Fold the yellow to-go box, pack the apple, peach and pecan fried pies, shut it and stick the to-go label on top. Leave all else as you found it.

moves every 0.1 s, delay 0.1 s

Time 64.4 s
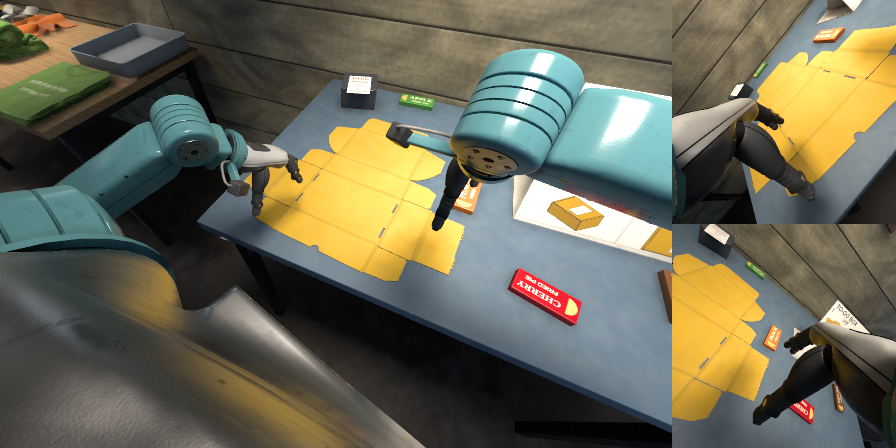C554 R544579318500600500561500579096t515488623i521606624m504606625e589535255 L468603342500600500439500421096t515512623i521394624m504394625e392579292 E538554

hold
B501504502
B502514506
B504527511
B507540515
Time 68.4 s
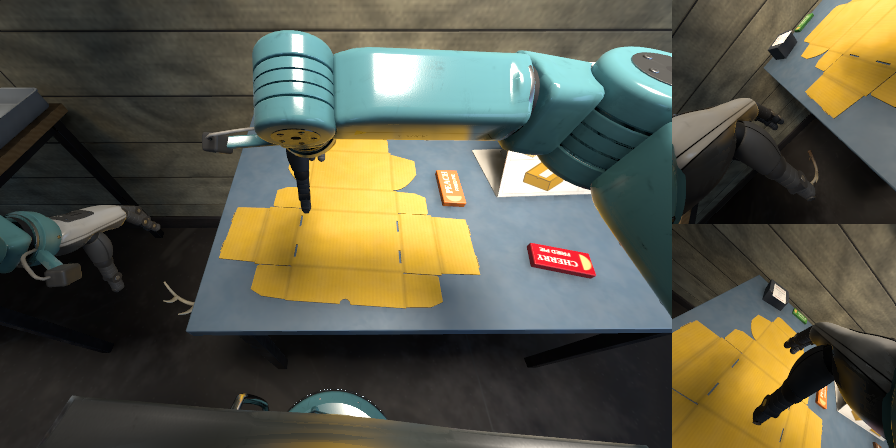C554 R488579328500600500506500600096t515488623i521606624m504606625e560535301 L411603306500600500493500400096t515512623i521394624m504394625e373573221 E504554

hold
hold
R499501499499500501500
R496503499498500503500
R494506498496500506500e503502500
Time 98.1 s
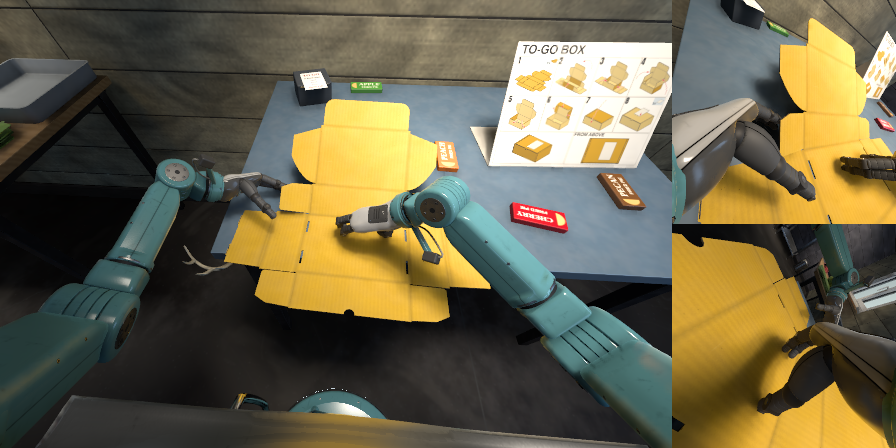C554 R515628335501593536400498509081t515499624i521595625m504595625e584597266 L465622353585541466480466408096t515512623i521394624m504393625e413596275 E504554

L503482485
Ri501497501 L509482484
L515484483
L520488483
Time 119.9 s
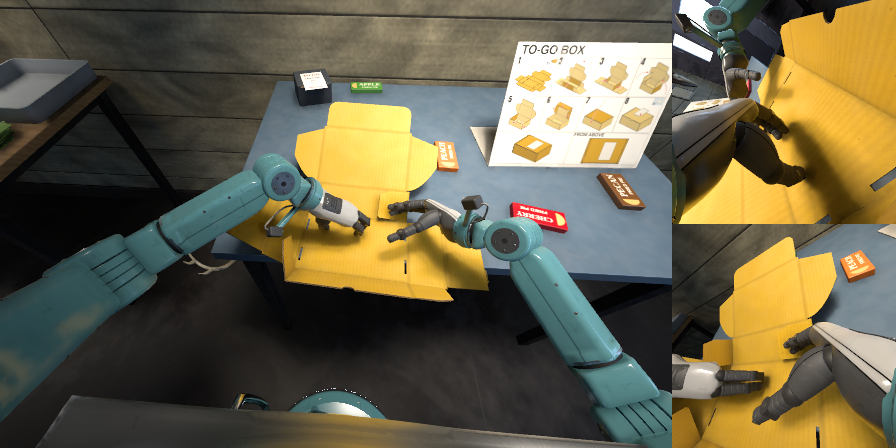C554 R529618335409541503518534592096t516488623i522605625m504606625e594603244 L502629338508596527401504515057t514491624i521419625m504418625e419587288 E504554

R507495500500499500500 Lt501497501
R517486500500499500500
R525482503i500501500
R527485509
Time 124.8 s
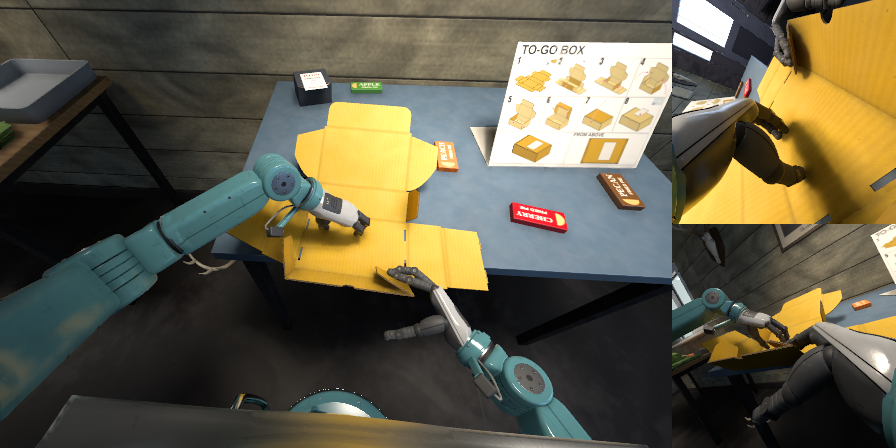C554 R525627293408533520512475596096t515488623i521602625m504607625e588601195 L501629338507596527401503514057t514491624i521419625m504418625e419587288 E504554

R502498503499501500500
R511489504
R521482503
R524481497500500500500
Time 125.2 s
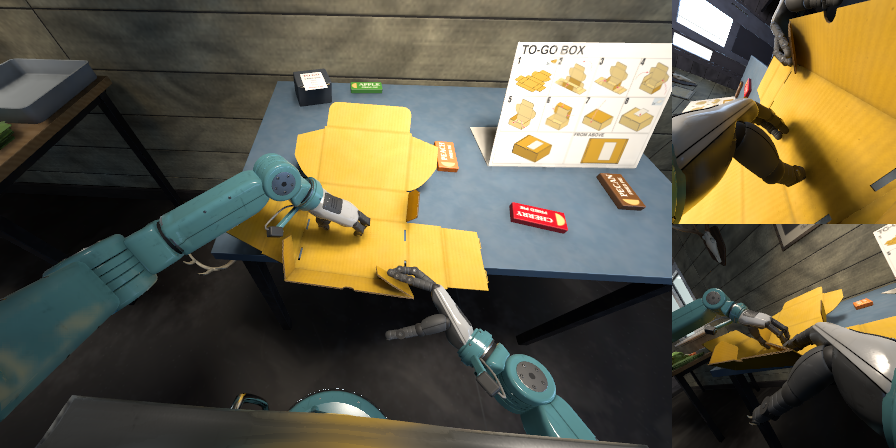C554 R527625294408533520512476596096t516488623i521602626m504606625e591600196 L502629338507596527401503514057t514491624i521419625m504418625e419587288 E504554

R523485491m500501500
R521487488
R522487490
R524483500496498503500e524482500
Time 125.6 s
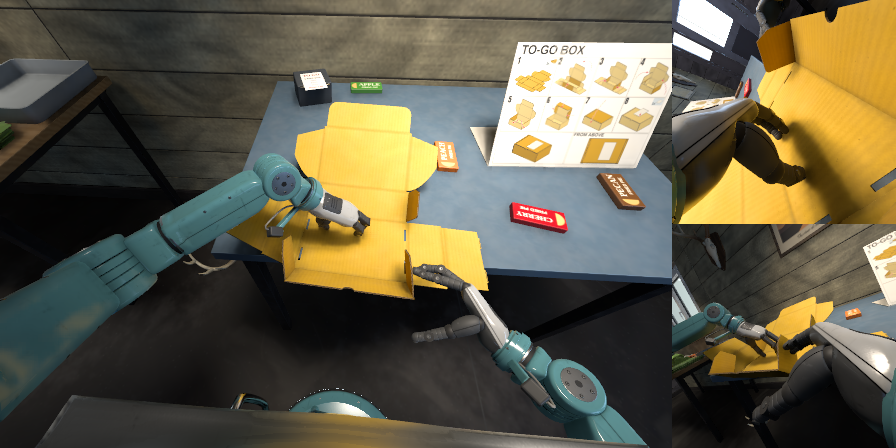C554 R537618290408533520512476596096t516488623i521602625m504606626e597594191 L502629338507596527401503514057t514491624i521419625m504418625e419587288 E504554

R526480513491497505500e538481518
R523483531489496506500e540486537
R517490545489497506500e534493551
R511496552489497506500
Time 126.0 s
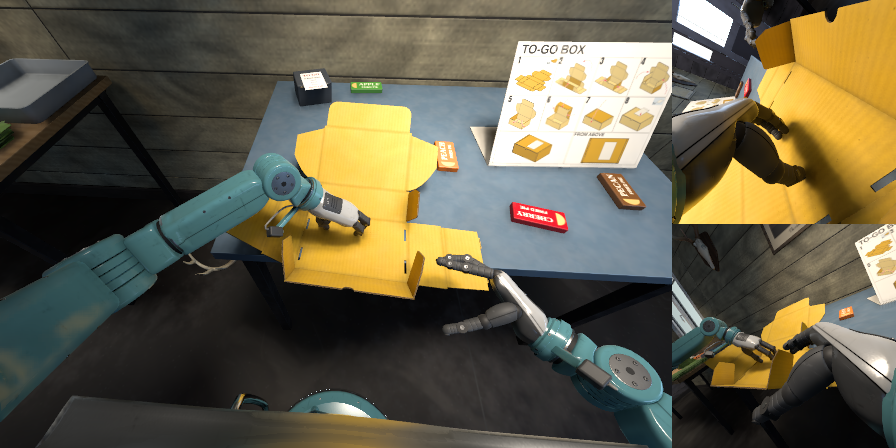C554 R547610294405530513509486599096t516488623i521602625m504607626e610587197 L501628338507596527401503514057t514491624i521419625m504418625e419587288 E504554

R506500554489497506500
R504502554489497505500
R503503554489497505500
R503503554489497505500
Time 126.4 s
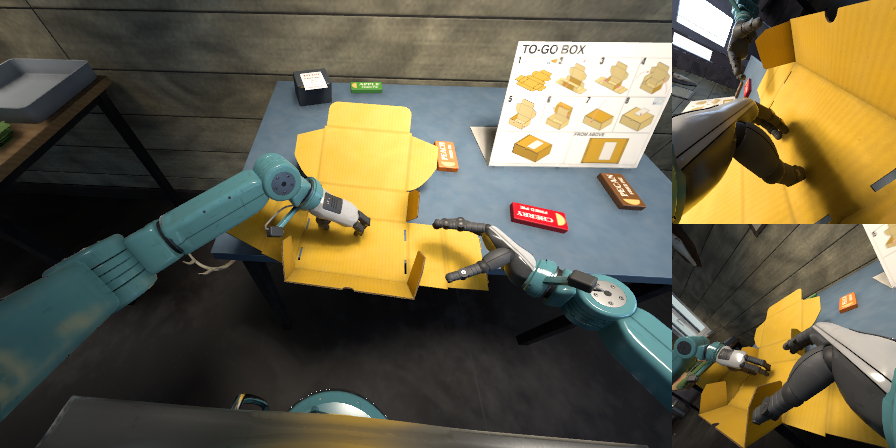C554 R550608315403523503504503600096t516488623i521602625m504607626e616587222 L502628338507596527401503514057t514491624i521419625m504418625e419587288 E504554

R502503552489497505500
R502503547489497505500
R502503539490497504500
R501502524494499502500
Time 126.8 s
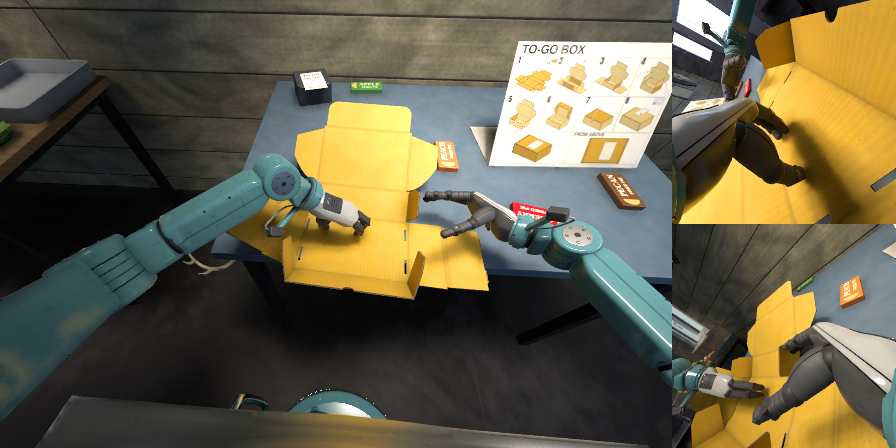C554 R551609336401514495498519598096t516488623i521602625m504607626e611590244 L502628338507596527401503514057t514491624i521419625m504418625e419587288 E504554

hold
R500502502
R501502502500500500500
hold
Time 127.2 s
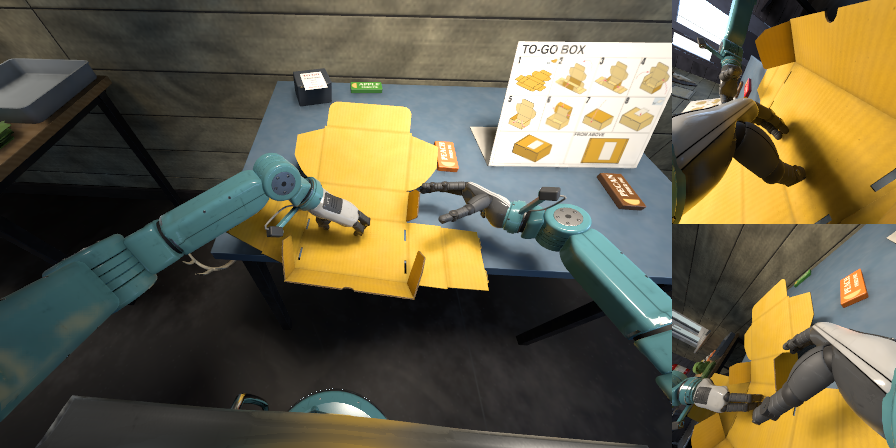C554 R551609342401512493496524597096t516488623i521602625m504607626e608590251 L501628338507596527401503514057t514491624i521419625m504418625e419587288 E504554

hold
hold
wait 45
Rt500499500i500505498m500500499
Rt500493497i500512495m500505497
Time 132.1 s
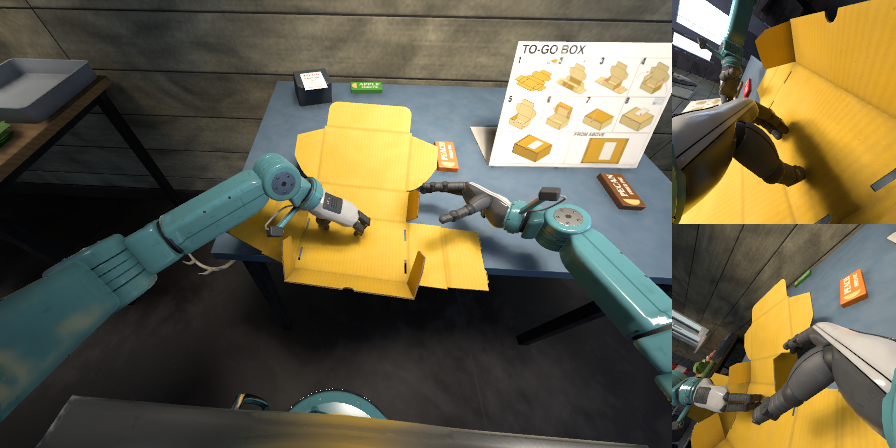C554 R551609342401512493496524597096t516488623i521603625m504607626e608590251 L502628338507596527401503514057t514491624i521419625m504418625e419587288 E504554

Rt498485492i500521489m500513492
Rt500480487i500523485m500518488
Rt502483487i500515488m500518487
Ri500510490
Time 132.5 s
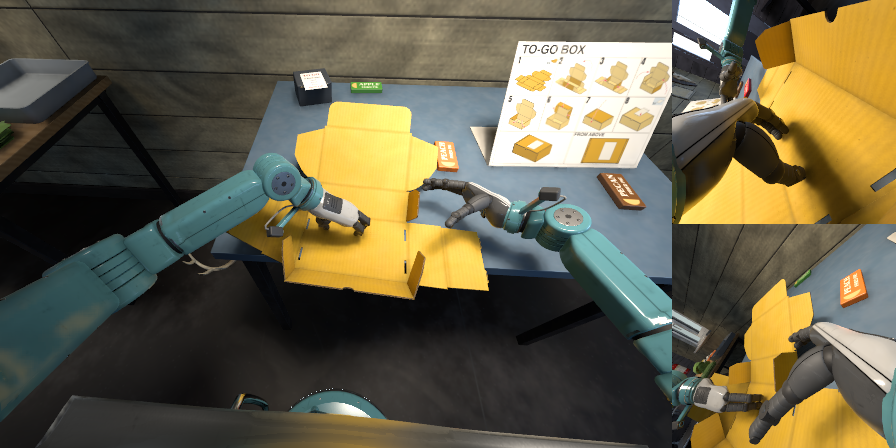C554 R551609342401512493496524597096t515471613i521623615m504621616e608590251 L502628338507596527401503514057t514491624i521419625m504418625e419587288 E504554

Ri500506494m500507494
Rt497499498
Rt498500499i500501499m500501499
R491503504
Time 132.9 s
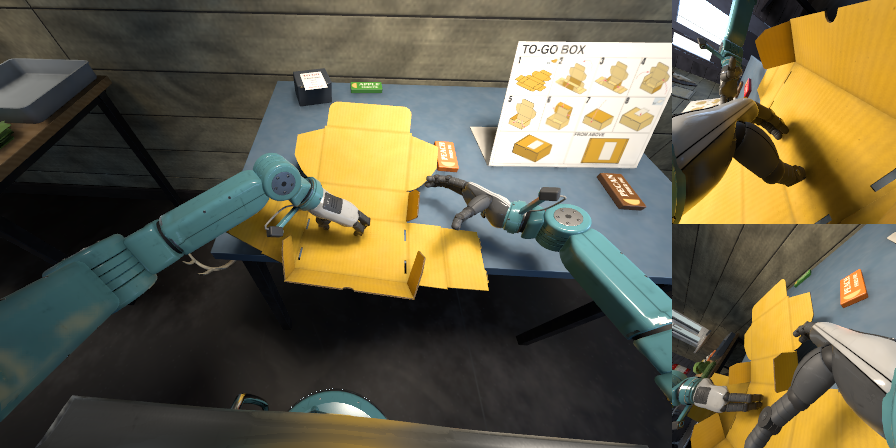C554 R551609342401512493496524597096t515464607i521630607m504630608e608590251 L502628338507596527401503514057t514491624i521419625m504418625e419587288 E504554

R478505507e494502507
R472507506
R474508501
R481504494
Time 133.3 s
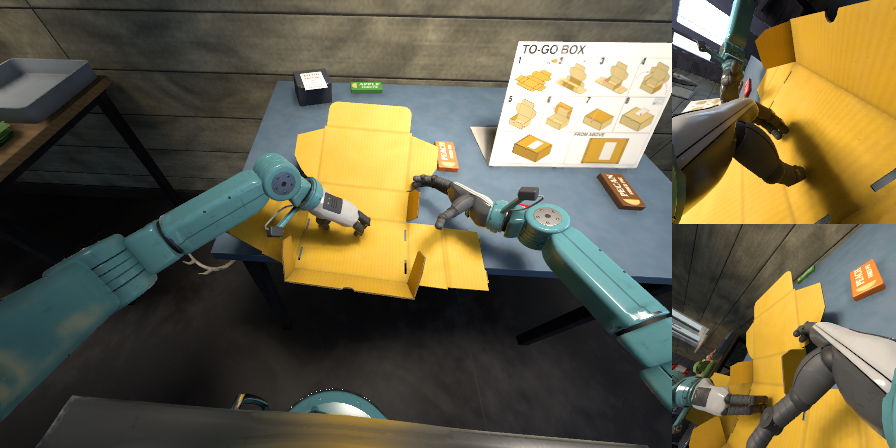C554 R542611343401512493496524597096t515464607i521630608m504630608e606591253 L502628338507596527401503514057t514491624i521419625m504418625e419587288 E504554

R490494488
R497489484
R498489483
R497492482500500500500
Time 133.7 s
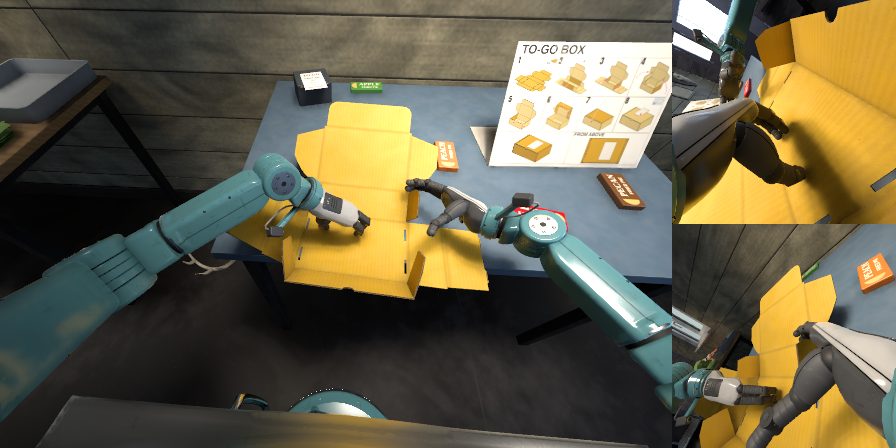C554 R538608337401512493496524597096t515464607i521630608m504631608e608591249 L501628338507596527401503514057t514491624i521419625m504418625e419587288 E504554

R497495480502500501500m500499500
R497500478506500501500
R497505477509500501500m499498501
R498508479510499501500
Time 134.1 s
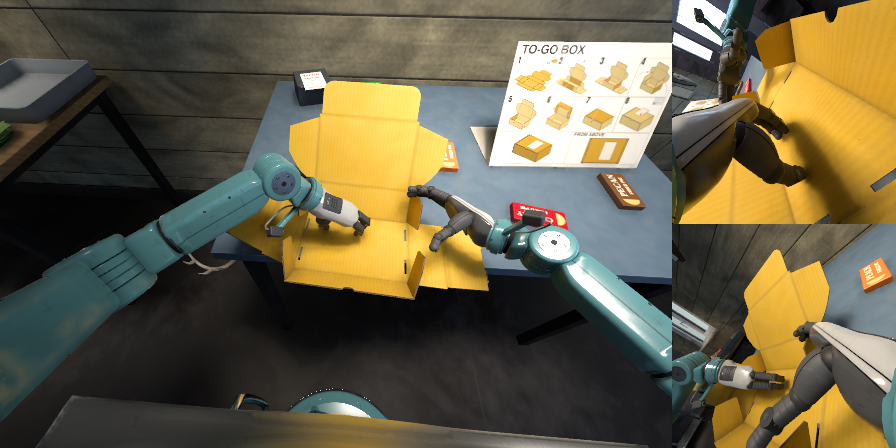C554 R537606328401512494496517598096t515464607i521630608m505631608e612590241 L502628338507596527401503514057t514491624i521419625m504418625e419587288 E504554

R499510484510497501500
R500511488509496501500m497498502
R501511489508496501500m497497502
R500513487510497501500
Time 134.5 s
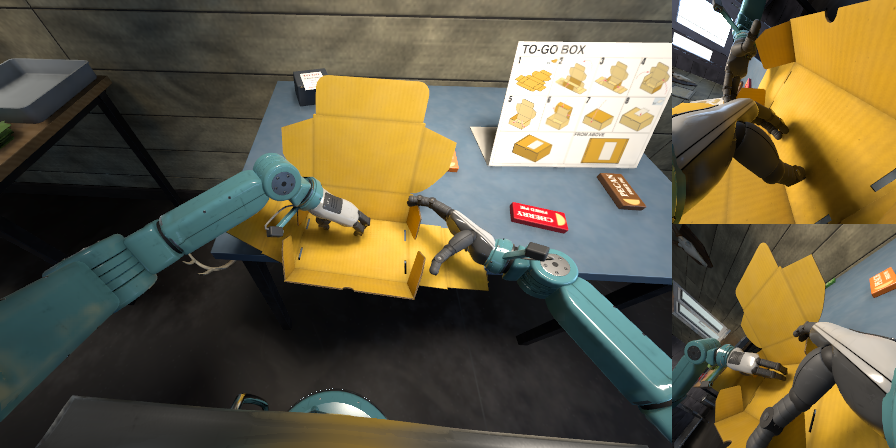C554 R537609321401512493493502600096t515464607i521630608m506631608e608596233 L502628338507596527401503514057t514491624i521419625m504418625e419587288 E504554

R498517486514499501500m497497501
R498519489517500502500m497497501
R498519493518501502500e471518491
R496517497516504501500m497498501e473514493
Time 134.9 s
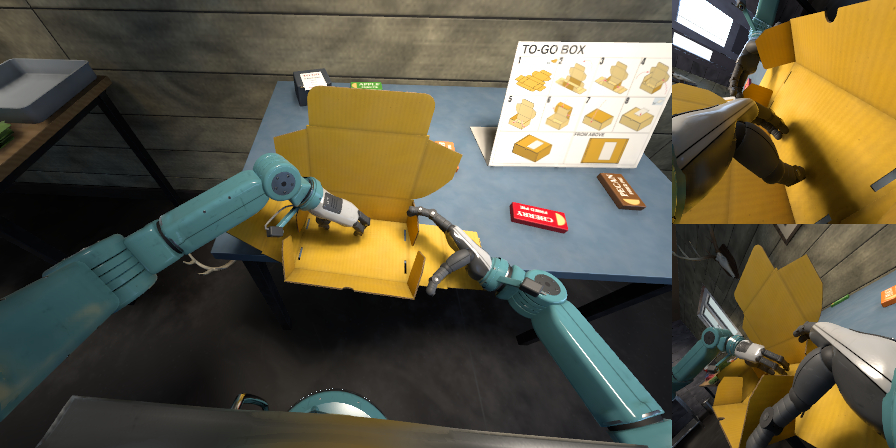C554 R536614315401512494492479597096t515464607i521630608m505630609e598603226 L502628338507596527401503514057t514491624i521419625m504418625e419587288 E504554

R494514501513507501500
R493510502508509501500
R492506502503511500500
R493503501498510500500
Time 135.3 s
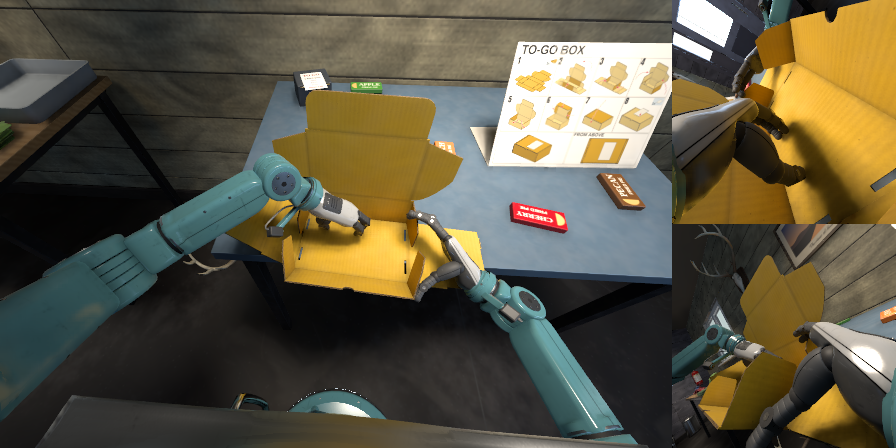C554 R534619315401511507502462593096t515464607i521630608m504630608e588609223 L502629338507596527401503514057t514491624i521419625m504418625e419587288 E504554

R495500501494507501500i500498501
R497499502494505501500i500493506m500494506
R496500504495503501500i500487510m500489510
R497500505495501501500i500488509m500488509 Lt502496500
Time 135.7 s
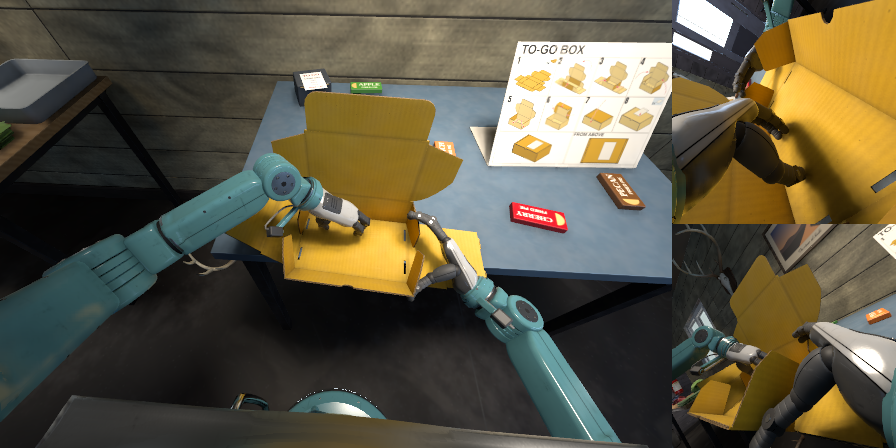C554 R533618316402512515510466594096t512464606i521626611m505628611e585609218 L501629338507596527401503514057t514491624i521419625m504418625e419587288 E504554

R497500505i500489508m498486509
R498501505496501502500t503502502i500501498m498500498
R498501505495501502500t503504504i500502498m498502497
R497501506495501501500i500503497
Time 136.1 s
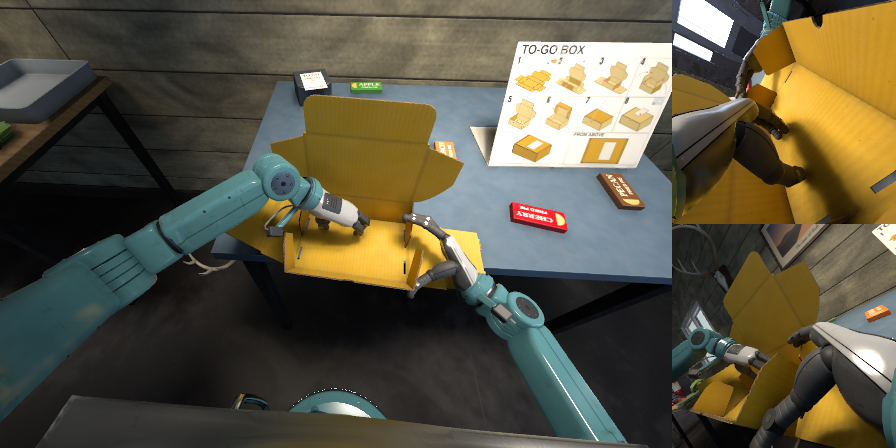C554 R533617317402512514510470595096t511464606i521616618m507620617e587608219 L501629338508596527401504515057t513491624i521419625m504418625e419587288 E504554

R497501506495501501500
R498501506495501501500
R498501507495502502500 Li500499500
R497501507494502502500 Lt502497501
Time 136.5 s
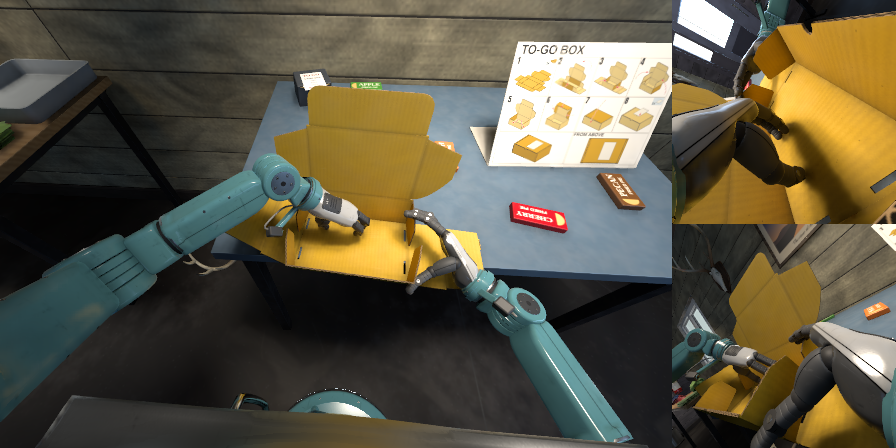C554 R533616318402513514510473596096t510466608i521618616m509624614e589608220 L501629338508596527401504515057t513491624i521419625m504418625e419587288 E504554

R497501507494501502500
hold
hold
hold
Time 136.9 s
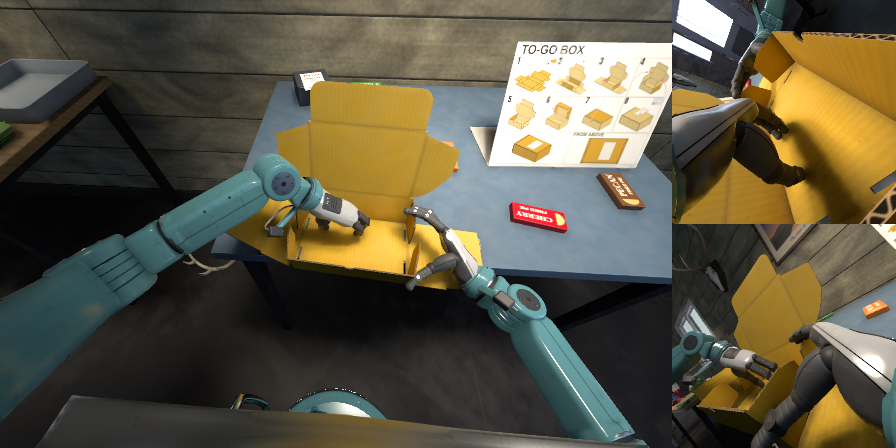C554 R533616320402512514510475596096t510466608i521618616m509624614e590607221 L501629338507596528401503514057t513491624i521419625m504418625e419587288 E504554

Rt505503502 Lt502496501i500500501
hold
R497504503496501501500
R496504503 Lt502494500
Lt502492500i500502500m500501500
R496503502 Lt503491500
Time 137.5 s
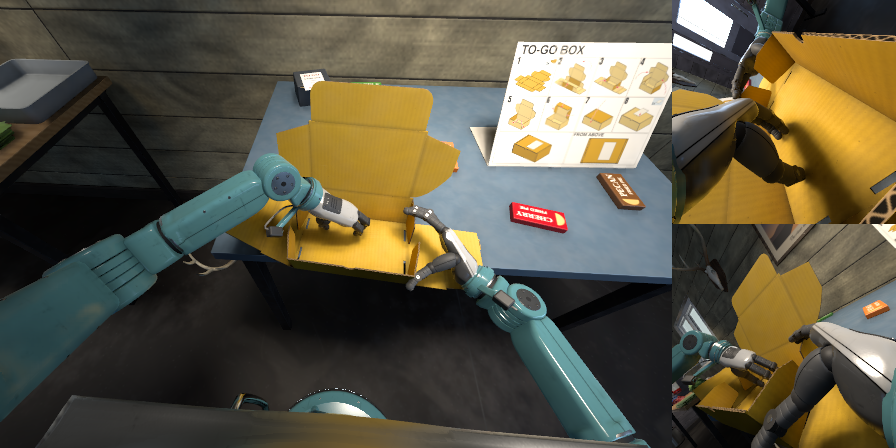C554 R533616320402513514510475596096t510465607i521618616m510624614e590607222 L501629338507596527401503515057t513491624i521419626m504418625e419587288 E504554

Lt503492500
Lt503493500i500501500
R496504503 Lt502494500
Lt502495500i501500500m500499500
Lt503496500
hold
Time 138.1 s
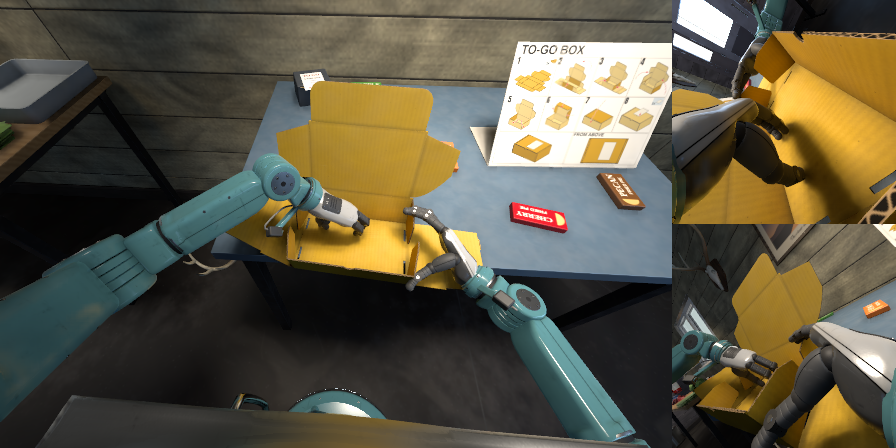C554 R533616319402513513510475596096t510465607i521618616m510624613e590607221 L501629338508596527401504515057t513491624i521419625m504419625e419587288 E504554

hold
Lt502496501
Li500499500
hold
Lt502497500
Lt503496500
R498503502 Li500500501
R499503502
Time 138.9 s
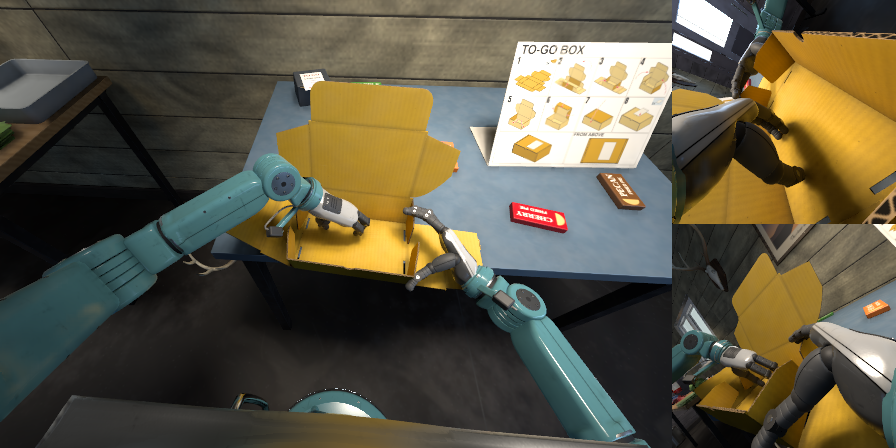C554 R533616319402513513510475596096t510465607i521618616m510624613e590607221 L501629338507596528401503515057t513491624i521419625m504418625e419587288 E504554

R500504502
R500504502
R501504502
Lt503497501i501499500
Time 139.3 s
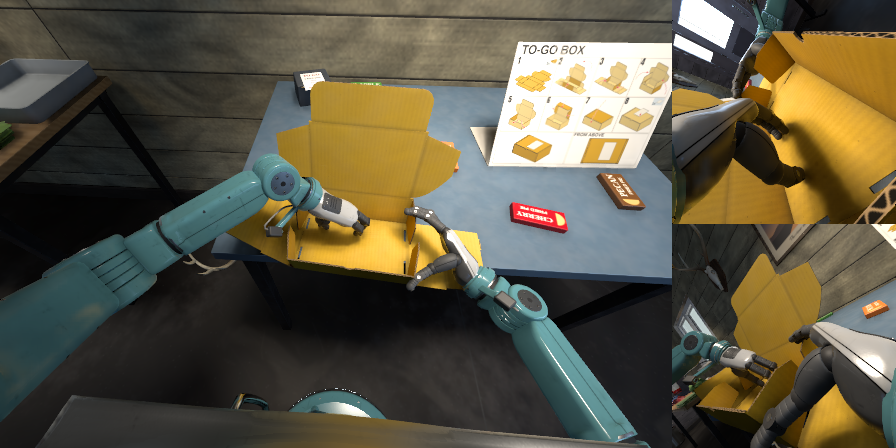C554 R533616319402513514510476596096t511466608i521618616m509624614e591607221 L501629338508596527401504515057t513491624i520419625m504418625e419587288 E504554

R501504503t504504503i500499501m495496502
hold
hold
hold
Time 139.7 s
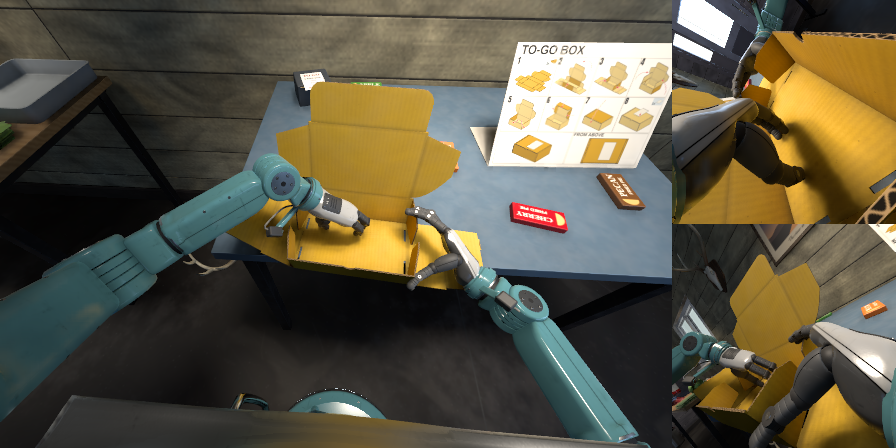C554 R534616319402512514511476596096t513467609i521617617m509623614e591607221 L501629338508596527401504515057t513491624i521419625m504418625e419587288 E504554

hold
Ri500499500m497497502
Rt502501501i500503498m497500500
Rt502499499i500509494m497504497
Rt502497498i500512492m497506495
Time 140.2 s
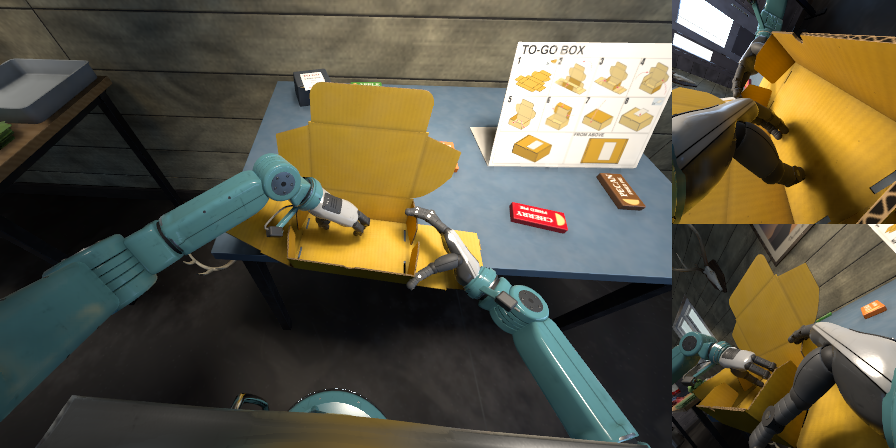C554 R534616319402512514511476596096t513467609i521618616m510624614e591607221 L501629338507596528401504514057t513491624i521419625m504418625e419587288 E504554

Rt502497498i500510493m496505496
Rt503498498m495502497
Rt502500500i499500500m492499500
Ri499491506m494492506
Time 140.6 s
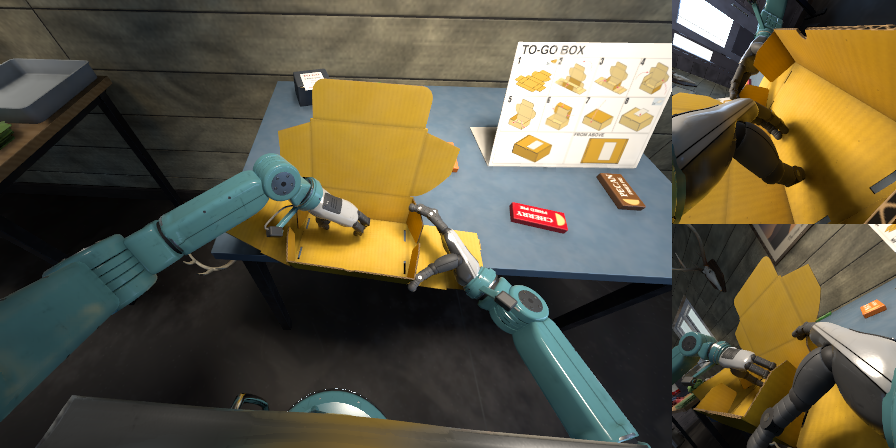C554 R534616319402512514511476597096t514464606i522628609m510631607e591607221 L501629338507596528401504514057t513491624i521419625m504418625e419587288 E504554

Rt501500500i499486510m495487511
Ri500487509m495487510
Ri500495504m495487510 Lt502496500
Ri500496503m495493504
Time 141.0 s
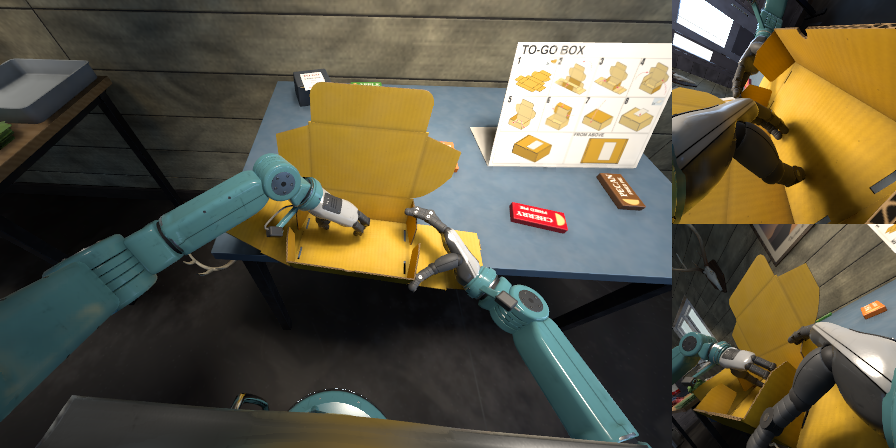C554 R534616319402512514511476596096t515464606i521615619m509622616e591607221 L501629338507596528401504514057t513491624i521419625m504418625e419587288 E504554

Rm495493504
Rt501502502i500498501m495497500 Lt502497501
Rt501504503i500497500m495497500
Ri500498500
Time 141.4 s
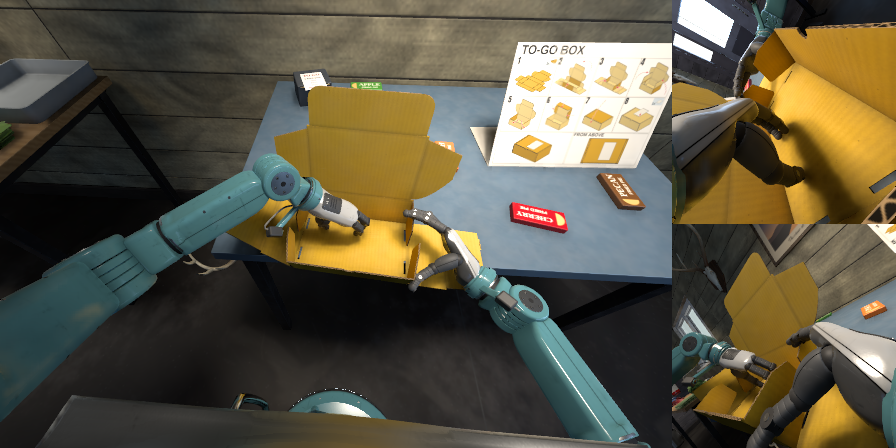C554 R534615319402512514511476596096t514464607i521612620m509617619e591607221 L501629338508596527401504514057t513491624i521419625m504418625e419587288 E504554

R500505502497500501500t501505504i500498501m495496502
R500504503497499501500
Lt503496500i501500500
R500505503497499501500t501504503i500498501 Lt503495500i500501500
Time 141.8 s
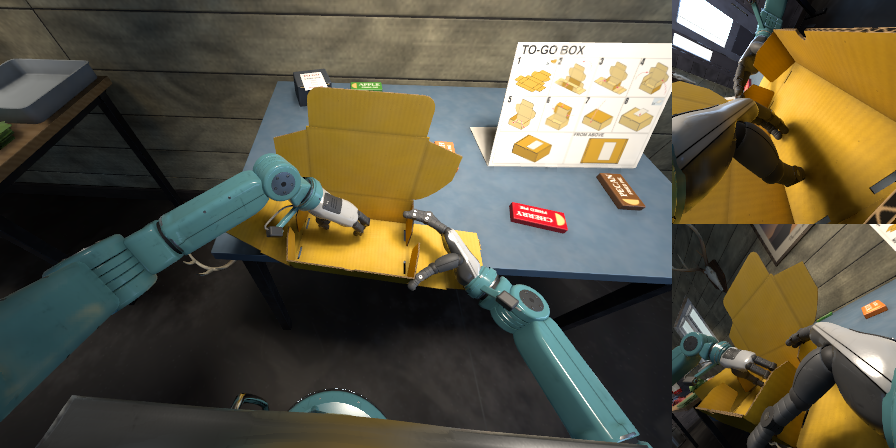C554 R534615319402512513510476597096t514466609i521610621m509616620e591607221 L501629338507596528401503514057t513491624i521419625m504418625e419587288 E504554

R500505503497498501500
hold
Rt501504502i500499500m496496501 Lt503496501i500500501
hold
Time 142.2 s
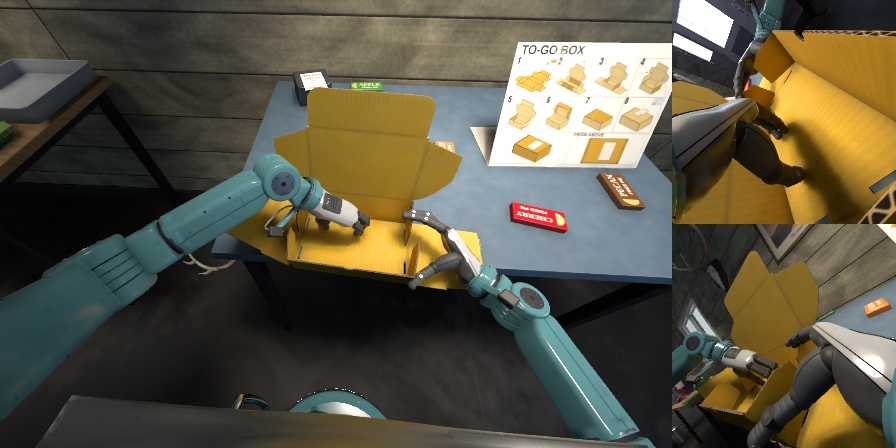C554 R534615319401512511508476597096t515468610i521608622m509615620e591607222 L501629338507596528401503515057t513491624i521419625m504418625e419587288 E504554

Lt503497501
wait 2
Rm497498501 Lt503495500i501500500
Rt500502502i500504498m497500500
Rt500497498i500502500m495498502
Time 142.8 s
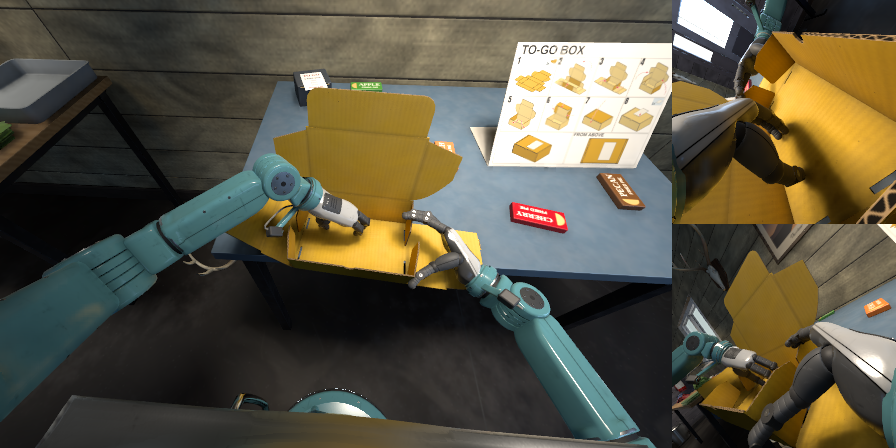C554 R534616319401512511508476597096t515469610i521608622m509615620e592607222 L501629338508596527401504515057t513491624i520419625m504418625e419587288 E504554

Ri500500501m495496503
Lt502496501
Rm495494503
Rt501503502m495498500
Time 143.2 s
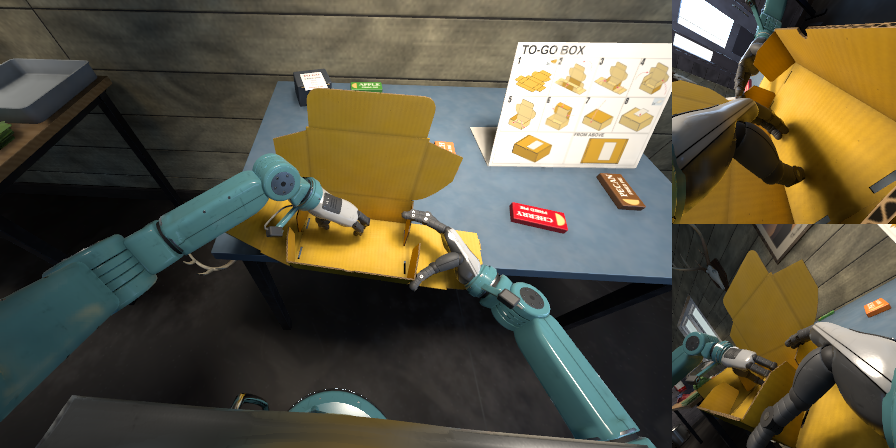C554 R534615319401512511508476597096t515465608i521608623m509614622e592607222 L501629338508596527401504515057t513491624i521419625m504418625e419587288 E504554

Rt501505504i500498501m495497500 Lt502497500
Rm495498500 Lt503496500
Ri500498501m495497501
R500504504t500504503i500498500
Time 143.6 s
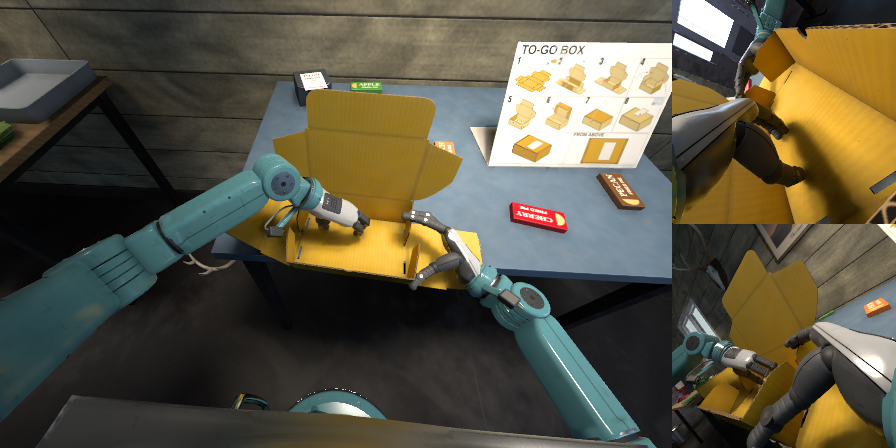C554 R534616319401512511508476597096t515467609i521607623m509613621e592607222 L501629338508596528401504515057t513491624i521419625m504418625e419587288 E504554

R500504506t500504503
Ri500499500
R500505506 Lt502496501
R500505506 Li500499500
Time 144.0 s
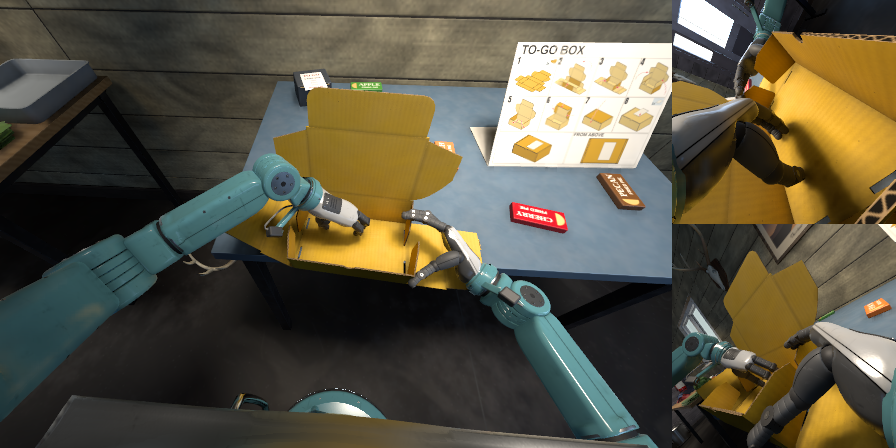C554 R534615320401512511508476597096t515468611i521605624m509612622e592607223 L501629338508596528401504515057t513491624i521419625m504418625e419587288 E504554

R500505506 Lt502497501
R500506506
R500506506 Lt503496500i501500500
R500506506 Li501501500
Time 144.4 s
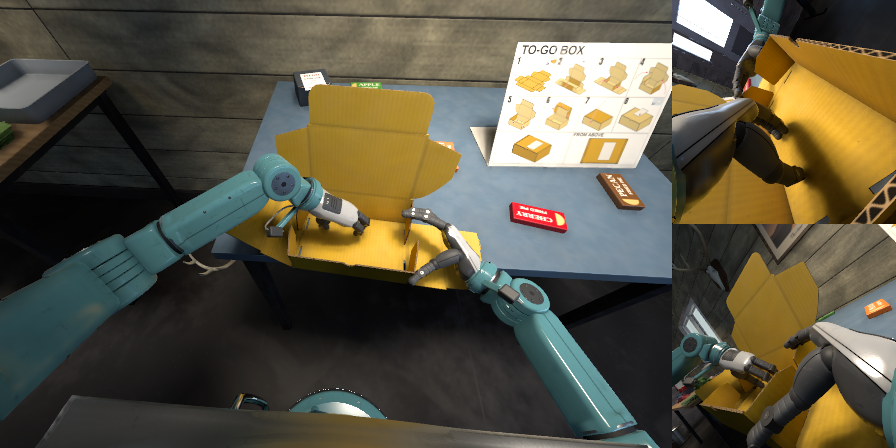C554 R534615321401512511508476597096t515468611i521605624m510612622e592607224 L501629338507596528401503514057t512491624i520419625m504418625e419587288 E504554

Lt503495500
R499506504
Lt503496501
Li501500501
hold
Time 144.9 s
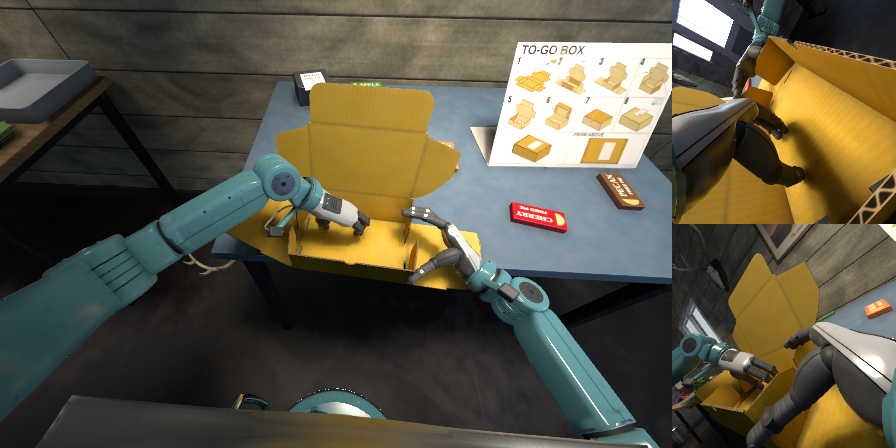C554 R534615322401512511508476597096t515468611i521605624m510612622e591607224 L501629338507596528401503514057t512491624i521419625m504418625e419587288 E504554

hold
R500504504m497498501
R500503504t500499500i500505498m494501500
R499503503t500505503i500501500m494498501
R499503503
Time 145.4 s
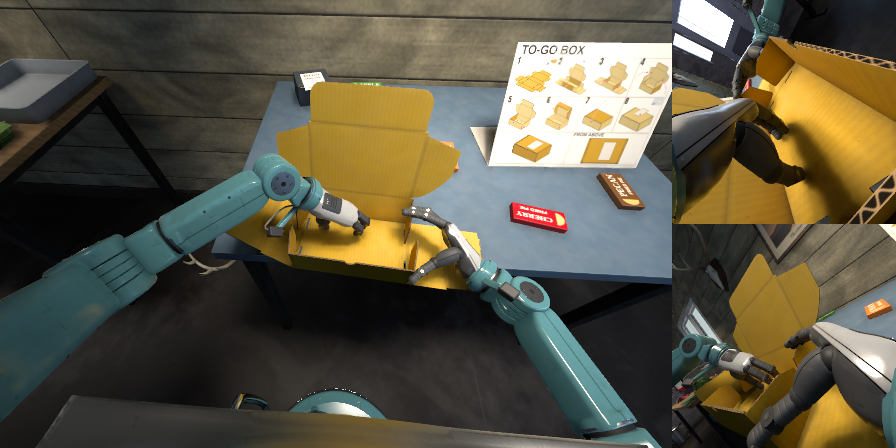C554 R534615322401512511508476597096t515467610i521607623m509613621e592607224 L501629338508596528401504514057t513491624i521419625m504418625e419587288 E504554

Rm495497501
hold
hold
Rt501499500i500498500m495497501
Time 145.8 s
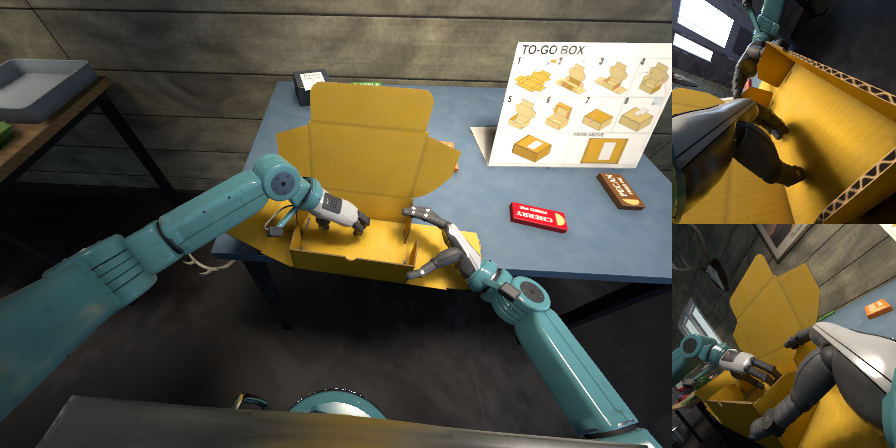C554 R534615321401512511508476597096t514476615i521606624m509613622e592607224 L501629338508596528401504514057t513491624i521419626m504418625e419587288 E504554

hold
Rt501504503i500494503m495492503
Rt501510505i500492503m496490504
Rt501511505i500492503m496490504
Rt501512504i500493502m496492502
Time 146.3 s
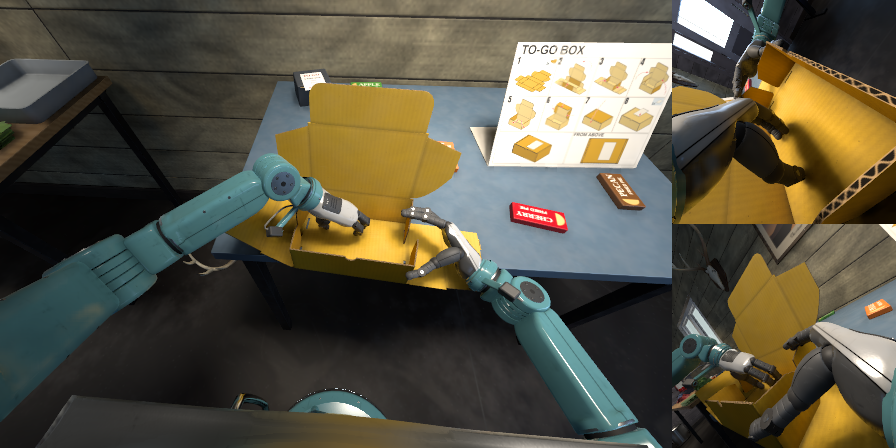C554 R534615321401512511508476597096t514476617i521600626m509609623e592607224 L501629338508596528401504515057t513491624i521419626m504418625e419587288 E504554

Rt501511503i500495501m496493501
Rt501506502i500499500m496496501
Rt500501500i500503499m496499501 Lt503495500i501500500
Rt501499500i500505499m498500501
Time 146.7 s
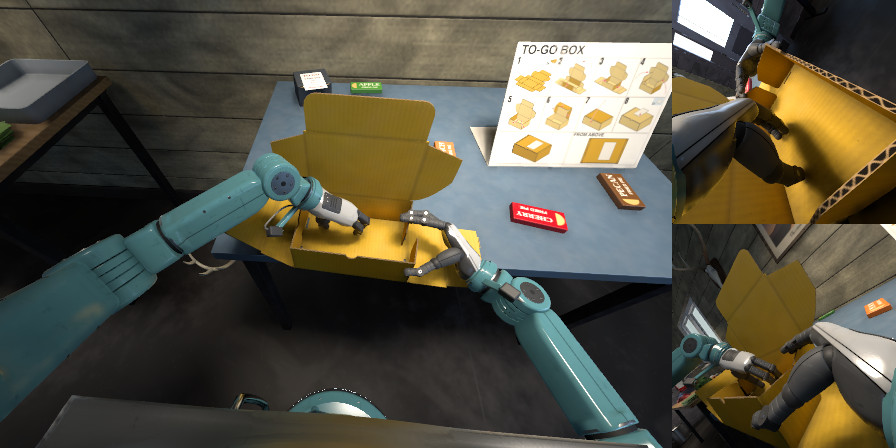C554 R534615321401512511508477597096t515483619i521593628m508603625e592606224 L501629338507596528401504514057t513491624i520419626m504418625e419587288 E504554

R499503503t503499500i500507498m498501499
R499503502t498501501i500511496m498505498
R500503500t499501501i500513495m498507497 Lt503496501
R500503500m497506497
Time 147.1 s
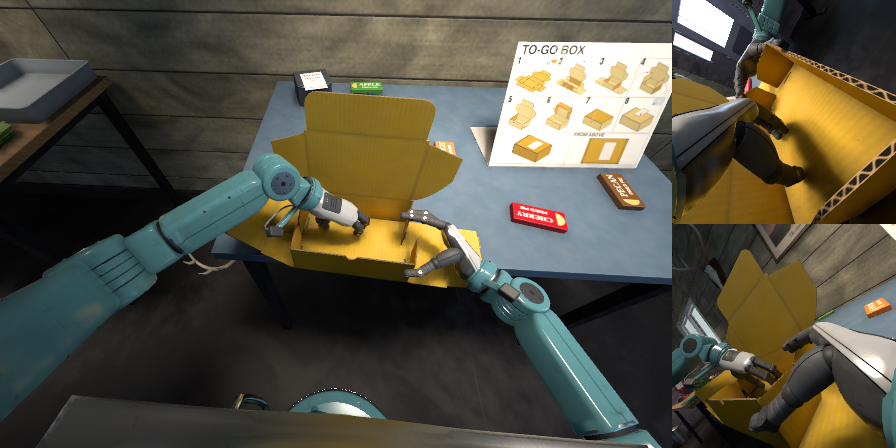C554 R534615321401512511508477597096t516480619i521601625m508607624e592606224 L501629338508596528401504514057t513491624i520419625m504418625e419587288 E504554

R500505501t500502501i500506497m497504498 Lt503497501i501500500
R500506502t500503501m496501499
Lt503496500
Rt499503501m495499501 Lt503495500i501501500
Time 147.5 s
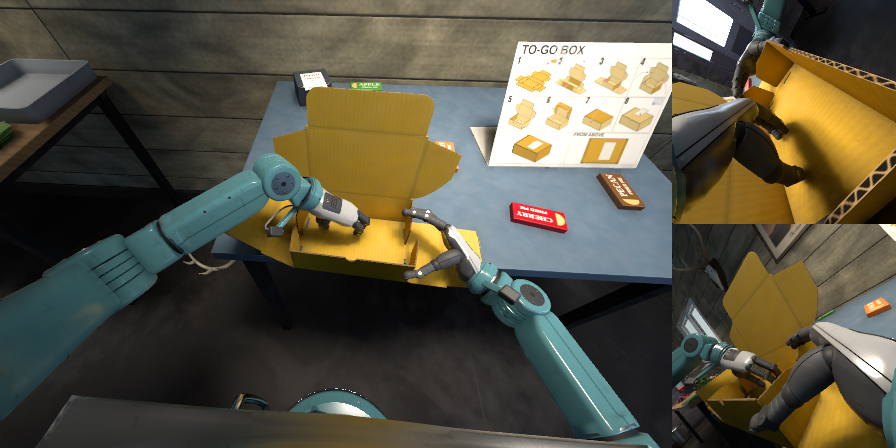C554 R534615320401512511508477597096t516480619i521611621m508615621e592607223 L501629338507596528401503514057t512491624i520419625m504418625e419587288 E504554

Rm495498501 Lt503494500m500501500
Rm494499500 Lt503495500
Rt499506502i500498501m496497500 L498514500m500500499
Rt499510503i500495502m496496501 L498508500t503496501i501500501m500499500
Rt499511503i500495502 L498498499i501500500
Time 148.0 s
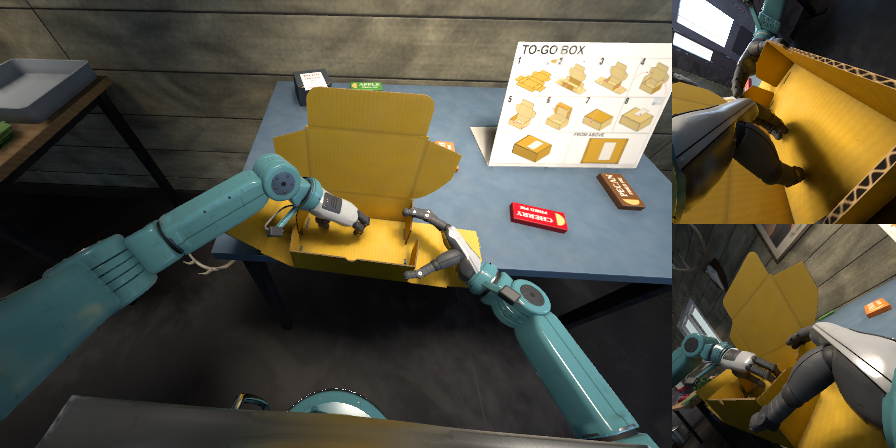C554 R534615320401512511508477597096t516481619i521611621m508614621e592607223 L501629338507596528401503514057t512491624i520419625m504419625e419587288 E504554

R500505503t499511503i500496501m496496501 L502481497
Rt499509503i500497501 L506462496500501498500t502499500
L507453495501502495500t500501500i500499500
L503453495502504491500
